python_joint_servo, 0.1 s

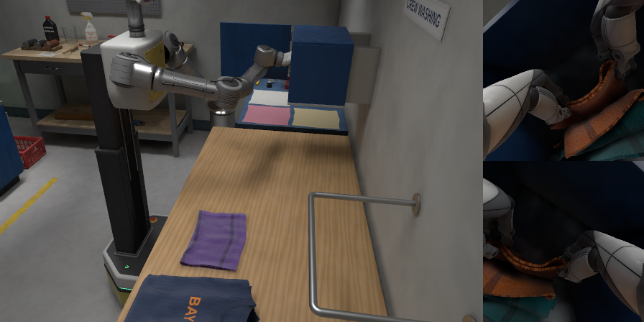R joints 79 4 -67 71 -4 -77 90, 780 203 1225, 66 9 -75, 75 -5 65, 0, tips 17 44 135, 27 57 137, 5 47 132, -11 51 132. L joints 29 19 2 108 4 -46 19, 776 335 1211, 81 -5 -59, -59 -6 -80, 1, tips 16 -38 135, 26 -55 136, 7 -57 136, -11 -51 132. Torso joints 825. Base. Camera 722 -1504 1749, -13 85 -51, 99 15 1
right.servo_j([1.370, 0.070, -1.171, 1.238, -0.071, -1.347, 1.579])
right.gripper.move(0.000)
right.move_thumb(0.017, 0.044, 0.135)
right.move_index(0.027, 0.057, 0.137)
right.move_middle(0.005, 0.047, 0.132)
right.move_ring(-0.011, 0.051, 0.132)
left.servo_j([0.509, 0.328, 0.042, 1.889, 0.071, -0.811, 0.334])
left.gripper.move(0.001)
left.move_thumb(0.016, -0.038, 0.135)
left.move_index(0.026, -0.055, 0.136)
left.move_middle(0.007, -0.057, 0.136)
left.move_ring(-0.011, -0.051, 0.132)
torso.move(0.825)
base.move(0.000, 0.000, 0.000)

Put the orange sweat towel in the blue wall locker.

right.servo_j([1.343, 0.088, -1.160, 1.349, -0.066, -1.416, 1.556])
right.move_thumb(0.022, 0.078, 0.117)
right.move_index(0.020, 0.033, 0.125)
right.move_middle(0.005, 0.043, 0.130)
left.servo_j([0.464, 0.324, 0.051, 1.972, 0.076, -0.815, 0.343])
left.gripper.move(0.000)
left.move_thumb(0.021, -0.076, 0.118)
left.move_index(0.020, -0.034, 0.126)
left.move_middle(0.006, -0.044, 0.130)
